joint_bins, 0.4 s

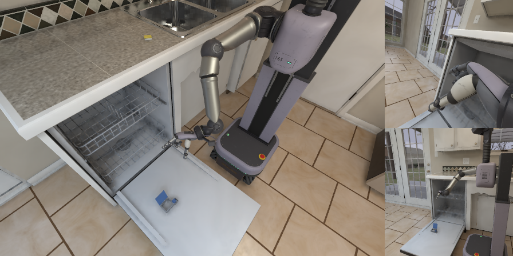R joints 82 17 46 73 18 75 -8, 649 -143 715, 71 0 -71, 41 -82 41, 61, tips 13 -11 103, 13 89 104, 5 36 62, -9 34 56. Torso joints 686. Camera 909 140 1361, -49 -38 -78, -65 76 4

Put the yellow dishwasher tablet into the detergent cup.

128 128 128 128 128 128 128 192 128 128 128 128 128 128 128 128 128 128 128 128 155
